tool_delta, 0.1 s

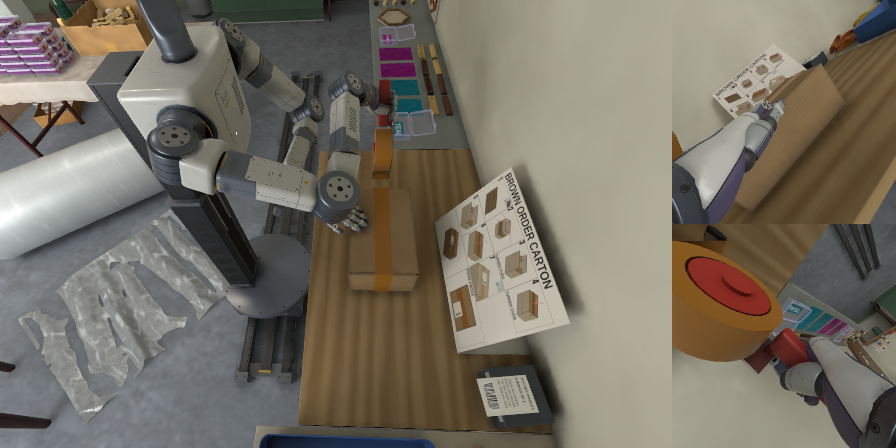R 173 620 845, 98 15 9, -17 74 65, 0, tips 43 73 93, 19 34 79, 6 29 77, -8 25 76, -18 27 78. L -33 862 568, 38 90 -19, -80 43 42, 31, tips 56 -104 74, 27 -144 94, 4 -155 100, -18 -146 96, -40 -123 85. Base. Camera 1719, -4 82 56, 100 5 0

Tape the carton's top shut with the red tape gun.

R482496500499500500500t503512485i500500498m500502498r499501498l504498493 L499505509494500500485t500500500i500503504m502512512r501507508l499501500
